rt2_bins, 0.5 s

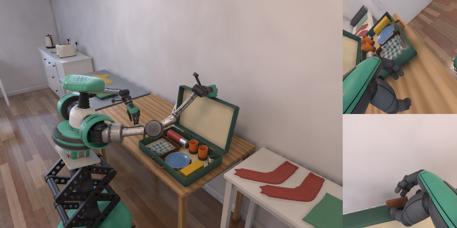R 763 -363 399, 45 66 -60, 88 -43 19, 32, tips 15 23 124, 24 71 125, 6 70 125, -10 40 66, -21 39 60. L 418 35 134, 5 -1 -100, 1 100 0, 49, tips 15 -15 124, 24 -79 125, 6 -79 125, -10 -41 66, -22 -39 60. Base. Camera -298 -1292 973, 56 69 -47, 77 -63 -1

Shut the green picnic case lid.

0 128 128 128 128 128 128 213 128 132 128 128 122 128 128 121 128 128 128 128 128 128 128 128 128 128 128 128 128 124 128 128 128 128 128 128 128 128 128 128 128 128 128 128 128 128 128 128
